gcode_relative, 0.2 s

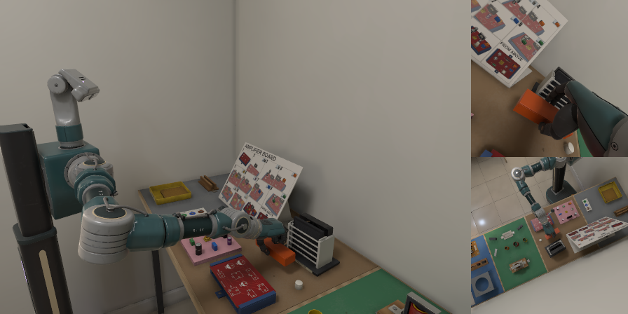R 449 -552 870, 35 -5 -94, 93 -13 35, 42, tips 15 17 124, 23 73 125, 7 74 125, -10 41 58, -22 41 53. Base. Camera -185 -1053 1415, 65 70 -30, 73 -68 0

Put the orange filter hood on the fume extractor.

G91 G1 X6.6 Y-4.0 Z45.2 A0.0 B0.0 C0.0 S27.2
M100 (thumb) 0.9 0.2 -0.3
